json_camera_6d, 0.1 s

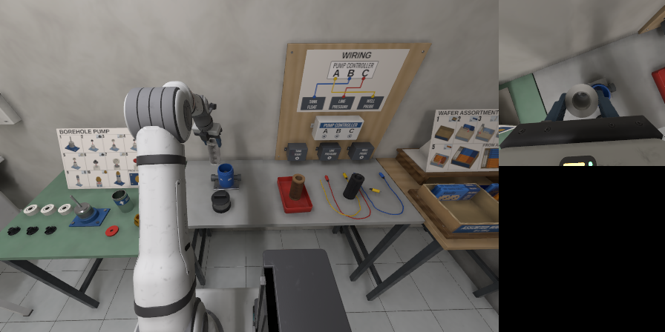R -167 -105 900, 8 49 87, 97 16 -18, 54. Base. Head -91 41. Camera 749, 0 -75 -66
{"arm": {"position": [-0.167, -0.105, 0.900], "rotation": [0.231, -0.857, 0.460, 0.969, 0.163, -0.184], "gripper": 0.054}, "base": [0.000, 0.000, 0.000], "head": [-1.591, 0.720]}

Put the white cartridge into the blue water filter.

{"arm": {"position": [-0.129, -0.093, 0.882], "rotation": [0.263, -0.852, 0.453, 0.960, 0.185, -0.209], "gripper": 0.044}, "base": [0.000, 0.000, 0.000], "head": [-1.591, 0.720]}
